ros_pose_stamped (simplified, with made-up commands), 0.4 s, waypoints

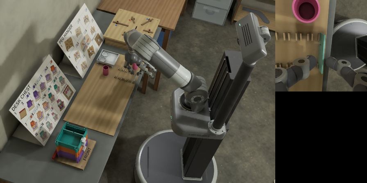R 367 -319 71, -15 4 -99, -95 26 16, 16, tips 0 -21 176, 30 125 157, 0 19 178, -30 124 157. Base. Camera 458 1107 1608, -6 -63 -77, -100 -3 9
pose: {position: {x: 0.3670, y: -0.3193, z: 0.0705}, orientation: {x: 0.606, y: -0.792, z: -0.063, w: 0.046}}
gripper: {position: 0.0164}
thumb: {thumb_x: 0.0000, thumb_y: -0.0207, thumb_z: 0.1757}
index: {index_x: 0.0303, index_y: 0.1246, index_z: 0.1567}
middle: {middle_x: 0.0000, middle_y: 0.0190, middle_z: 0.1780}
ring: {ring_x: -0.0303, ring_y: 0.1244, ring_z: 0.1570}
base: {forward: 0.0000, left: 0.0000, turn_left: 0.000}

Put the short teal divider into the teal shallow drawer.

pose: {position: {x: 0.3614, y: -0.3166, z: 0.0573}, orientation: {x: 0.603, y: -0.794, z: -0.063, w: 0.046}}
gripper: {position: 0.0000}
thumb: {thumb_x: 0.0000, thumb_y: -0.0164, thumb_z: 0.1746}
index: {index_x: 0.0303, index_y: 0.1236, index_z: 0.1577}
middle: {middle_x: 0.0000, middle_y: 0.0112, middle_z: 0.1757}
ring: {ring_x: -0.0303, ring_y: 0.1234, ring_z: 0.1580}
base: {forward: 0.0001, left: 0.0000, turn_left: 0.000}
